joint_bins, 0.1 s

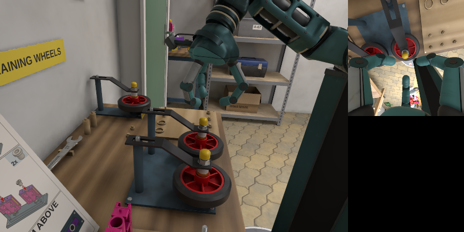R joints 43 -8 129 32 -94 136, 319 -144 144, 0 0 -100, -98 -20 0, 50, tips 0 -33 138, 29 17 138, -29 17 138. Torso joints 835. Base. Camera 615 217 329, -46 -78 -43, -87 49 4

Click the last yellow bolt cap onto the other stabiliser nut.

129 132 138 130 115 135 87 128 128 128 128 128 128 128 128 128 128 128 128 128
